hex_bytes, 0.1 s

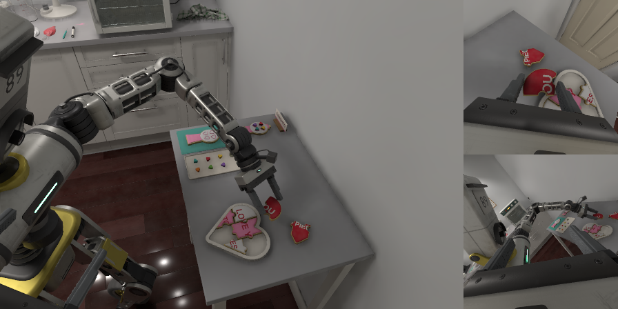R -215 348 186, 17 18 97, 89 39 -23, 110. L 132 714 512, 48 71 -52, -74 0 -68, 63. Base. Camera 790, 2 71 70, 100 -3 0

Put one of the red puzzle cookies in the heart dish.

8008008008008008000008438C68667148038F1731800800800
